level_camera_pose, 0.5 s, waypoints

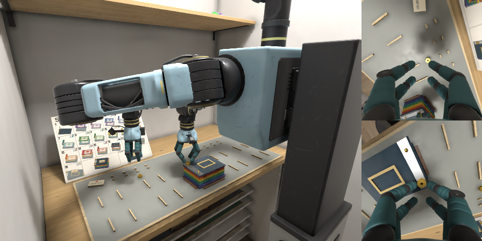R 23 401 769, 0 100 0, -98 0 -20, 17, tips 19 -17 131, 19 17 131, -19 16 131, -19 -17 131. L -195 374 736, 0 100 0, -10 0 99, 24, tips 18 20 131, 19 -20 131, -19 -20 131, -19 20 131. Base. Camera 501, 0 29 96, 100 1 0
R506600442500600500402500480017t500500500i500500500m500500500r500500500 L451594434500600500490500599024t500500500i500500500m500500500r500500500 B500500500

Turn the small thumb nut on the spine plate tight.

R509602442500600500407501537000t500507499i500491497m500491498r500508498 Lr500500501
